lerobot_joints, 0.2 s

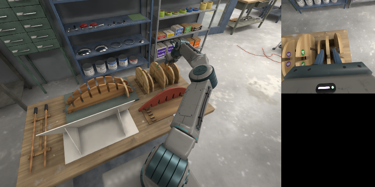R joints 59 74 62 48 -47 53 -23, 712 -438 1012, 51 1 -86, 1 -100 0, 28. Torso joints 599. Base. Camera -4 118 1610, 62 -28 -74, -41 -91 0
{"j1.pos": 59.5, "j2.pos": 73.7, "j3.pos": 61.6, "j4.pos": 48.3, "j5.pos": -47.1, "j6.pos": 52.6, "j7.pos": -23.3, "grip.pos": 26, "t1.pos": 599.5, "forward.pos": 0.0, "left.pos": 0.0, "turn_left.pos": 0.0}

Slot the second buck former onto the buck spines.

{"j1.pos": 59.5, "j2.pos": 73.7, "j3.pos": 61.5, "j4.pos": 48.6, "j5.pos": -47.1, "j6.pos": 52.2, "j7.pos": -23.1, "grip.pos": 26, "t1.pos": 599.4, "forward.pos": 0.0, "left.pos": 0.0, "turn_left.pos": 0.0}
